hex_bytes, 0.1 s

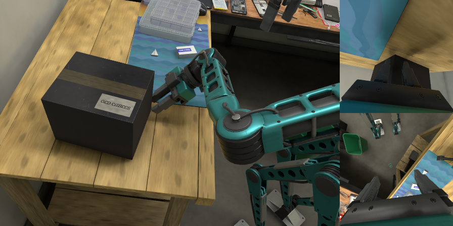R 365 433 729, 0 100 0, -78 0 -62, 94. L 30 640 553, -67 72 -16, 24 0 -97, 34. Camera 680, 9 77 63, 99 -11 0

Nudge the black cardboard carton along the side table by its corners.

8008018008008008000007BA80F845800800800A36
